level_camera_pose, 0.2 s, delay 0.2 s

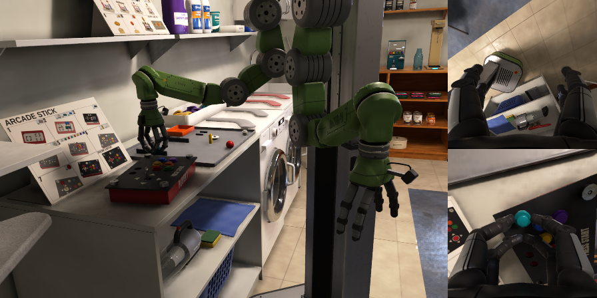R -271 383 1292, 1 100 1, 85 0 -53, 23, tips 18 -19 146, 18 20 146, -18 7 142, -18 -7 142. L 298 401 734, 0 100 0, -79 0 -62, 126, tips 18 74 147, 18 -74 147, -18 -74 147, -18 74 147. Base. Camera 477, -1 29 96, 100 5 0
R432596573501600501585500447023t500500500i500500500m500500500r500500500 L575600434500600500421500438126t500500500i500500500m500500500r500500500 B500500500

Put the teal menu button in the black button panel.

R421594549500600500585500447008t500512496i500483494m500497499r500502499 L574600434500600500421500438126
